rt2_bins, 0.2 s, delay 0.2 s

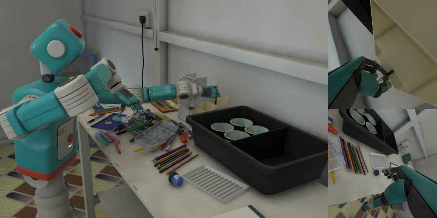R 297 48 178, 0 0 -100, 100 0 0, 63, tips 10 -8 81, 14 69 82, 3 70 83, -8 70 80, -19 69 68. L 498 491 131, 31 90 -30, -95 29 -13, 0, tips 12 -24 72, 13 -35 74, 4 -29 43, -7 -27 38, -14 -28 34. Camera 666 -821 541, -27 90 -34, 96 29 0

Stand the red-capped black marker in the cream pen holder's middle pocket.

0 128 128 128 128 128 128 0 128 128 128 128 128 128 128 128 128 128 128 128 128 128 128 128 128 128 128 128 128 223 128 128 128 127 126 128 128 128 130 128 128 130 128 129 130
